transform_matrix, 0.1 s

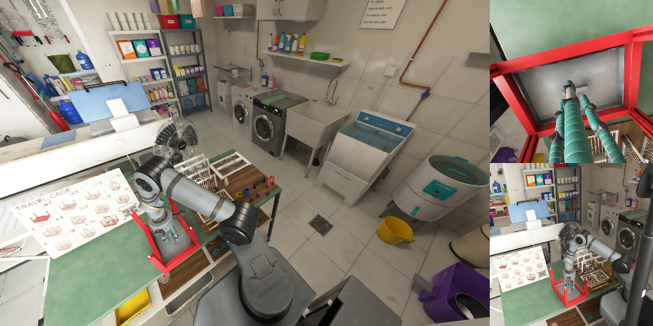R 542 176 37, 2 1 -100, 84 54 2, 40. Base. Camera 6 117 889, 59 -47 -66, -62 -78 0
matrix: -0.537 0.843 0.016 0.542 0.843 0.537 0.013 0.176 0.002 0.020 -1.000 0.037; gripper: 0.040
base: 0.000 0.000 0.000

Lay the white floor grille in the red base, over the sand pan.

matrix: -0.538 0.843 0.016 0.542 0.843 0.538 0.013 0.176 0.002 0.020 -1.000 0.069
